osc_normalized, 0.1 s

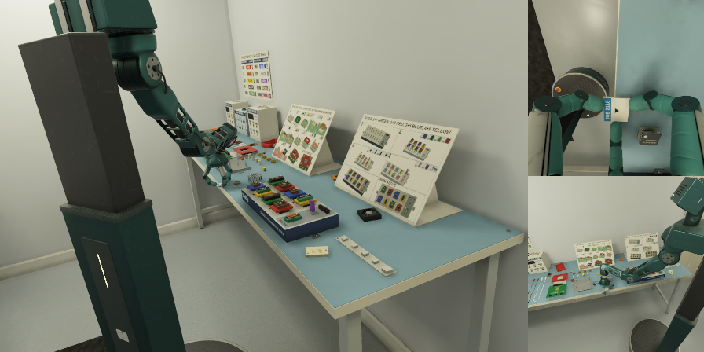R 513 129 0, -4 -7 -100, 41 -91 4, 39, tips 0 -28 136, 25 14 136, -23 13 136. Base. Camera -610 -797 509, 80 50 -32, 49 -86 -11

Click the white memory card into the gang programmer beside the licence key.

[0.003, -0.002, -0.003, 0.000, 0.000, 0.000, 0.68, 0.000, 0.000, 0.000, 0.000, 0.000, 0.000, 0.000, 0.000, 0.000, 0.000, 0.000, 0.000]
